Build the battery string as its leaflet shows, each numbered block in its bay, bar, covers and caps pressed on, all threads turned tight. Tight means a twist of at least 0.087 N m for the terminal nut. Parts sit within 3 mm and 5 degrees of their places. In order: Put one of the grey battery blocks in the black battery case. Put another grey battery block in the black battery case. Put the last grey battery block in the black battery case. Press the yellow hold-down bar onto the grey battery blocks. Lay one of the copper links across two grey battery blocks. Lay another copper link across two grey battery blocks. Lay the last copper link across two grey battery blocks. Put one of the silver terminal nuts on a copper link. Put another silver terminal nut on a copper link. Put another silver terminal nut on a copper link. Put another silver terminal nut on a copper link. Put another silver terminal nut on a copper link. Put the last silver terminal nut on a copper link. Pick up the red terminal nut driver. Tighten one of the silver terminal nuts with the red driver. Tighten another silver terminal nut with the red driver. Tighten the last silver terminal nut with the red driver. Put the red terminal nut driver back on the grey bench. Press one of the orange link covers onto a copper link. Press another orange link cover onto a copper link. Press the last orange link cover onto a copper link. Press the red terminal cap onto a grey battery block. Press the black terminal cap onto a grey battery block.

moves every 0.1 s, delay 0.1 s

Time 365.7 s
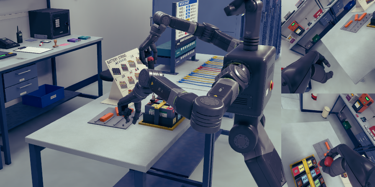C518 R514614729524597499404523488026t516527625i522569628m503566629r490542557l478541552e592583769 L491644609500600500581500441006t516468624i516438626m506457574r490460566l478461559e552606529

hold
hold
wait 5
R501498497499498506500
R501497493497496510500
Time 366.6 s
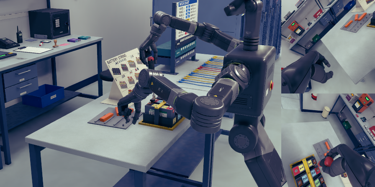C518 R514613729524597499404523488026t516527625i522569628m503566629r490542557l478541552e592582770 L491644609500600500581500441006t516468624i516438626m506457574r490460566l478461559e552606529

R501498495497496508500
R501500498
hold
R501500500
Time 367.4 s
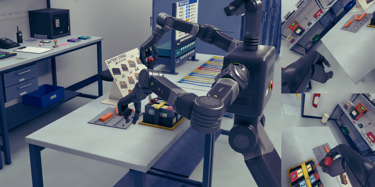C518 R513614727514599497402513482026t516527625i522569628m503566629r490542557l478541552e595585772 L491644609500600500581500441006t516468624i516438626m506457574r490460566l478461559e552606529

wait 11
R501500501
R500501500
R500501500
R501501501
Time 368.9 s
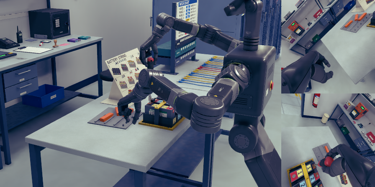C518 R513614727514599497402513483026t516527625i522569628m503566629r490542557l478541552e595585772 L491644609500600500581500441006t516468624i516438626m506457574r490460566l478461559e552606529

Re501497500
R502501501
hold
R501501501
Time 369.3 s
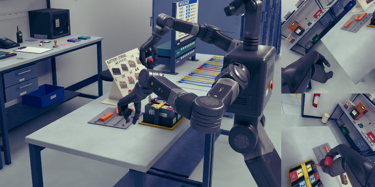C518 R513615727514599497402514483026t516527625i522569628m503566629r490542557l478541552e595585772 L491644609500600500581500441006t516468624i516438626m506457574r490460566l478461559e552606529

R501500501
hold
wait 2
R501500501
hold
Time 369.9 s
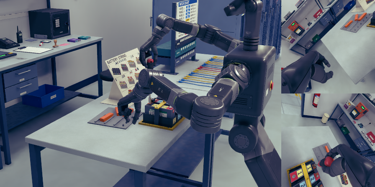C518 R513615727514599497402514483026t516527625i522569628m503566629r490542557l478541552e595585772 L491644609500600500581500441006t516468624i516438626m506457574r490460566l478461559e552606529

R501501501
hold
R502499500
hold
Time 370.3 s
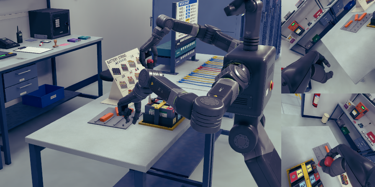C518 R513616727514599497402514483026t516527625i522569628m503566629r490542557l478541552e595585772 L491644609500600500581500441006t516468624i516438626m506457574r490460566l478461559e552606529

hold
R501500501
R501501501
R501502501
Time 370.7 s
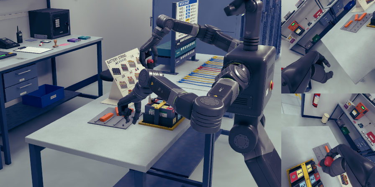C518 R513616726514599497402514483026t516527625i522569628m503566629r490542557l478541552e595585772 L491644609500600500581500441006t516468624i516438626m506457574r490460566l478461559e552606529

R502502501
hold
R501500501
hold
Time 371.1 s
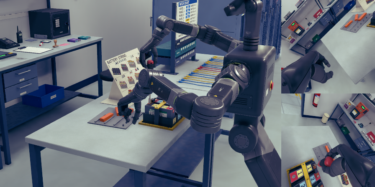C518 R513617727514599497402513483026t516527625i522569628m503566629r490542557l478541552e595586772 L491644609500600500581500441006t516468624i516438626m506457574r490460566l478461559e552606529

hold
hold
R502499501
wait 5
R501500501
hold
hold
hold
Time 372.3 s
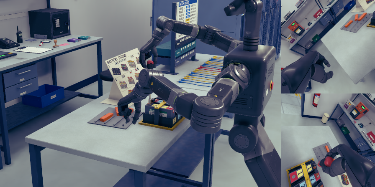C518 R513618727514599497402513483026t516527625i522569628m503566629r490542557l478541552e595586772 L491644609500600500581500441006t516468624i516438626m506457574r490460566l478461559e552606529

hold
hold
hold
hold
hold
hold
R501500501
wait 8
R502500501500506500500
R502500501500514500500
R502500502500529500500
R502500502500543500500
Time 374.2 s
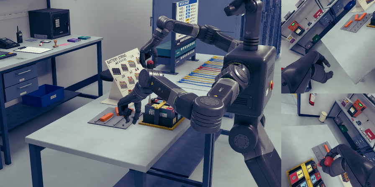C518 R513618727514599496401514492026t516527625i522569628m503566629r490542557l478541552e595585772 L491644609500600500581500441006t516468624i516438626m506457574r490460566l478461559e552606529

R502500502500550500500e491481489
R502500502500552500500
R502500501500552500500
R502500501500552499500e477486477
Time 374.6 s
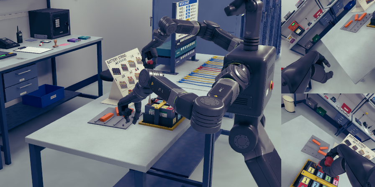C518 R513618727508599488417514555026t516527625i522569628m503566629r490542557l478541552e592579768 L491644609500600500581500441006t516468624i516438626m506457574r490460566l478461559e552606529

R502500501500552499500e477481473
R502501501500552499500e482468468
R503501500500552499500e485459461
R503500501500552499500e487461457
